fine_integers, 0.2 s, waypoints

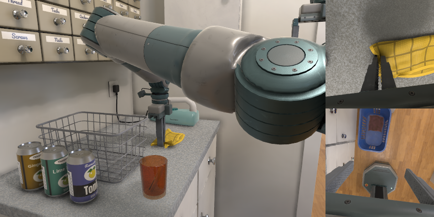R 595 91 1237, 0 0 -100, 0 -100 0, 128. L 571 607 924, 4 1 -100, 100 0 4, 7. Camera -260 272 1254, 91 36 -21, 36 -93 -2
59510,9050,123691,31399,-4,-30,12800,57134,60709,92360,22089,22031,463,693

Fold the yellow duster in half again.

59592,9101,123664,31408,-5,-19,12800,57757,60686,93634,22062,22004,472,609
